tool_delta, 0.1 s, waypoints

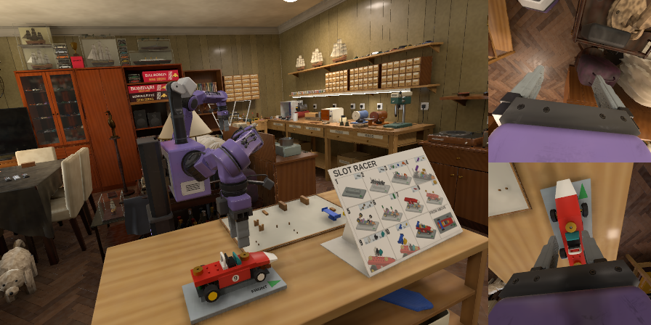R -44 349 614, 0 100 0, 38 0 -93, 46. L -156 204 1831, 0 100 0, -40 0 92, 94. Base. Camera 492, -2 24 97, 100 9 0

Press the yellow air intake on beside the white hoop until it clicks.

R627428510500500500500 L499501501 B501500500
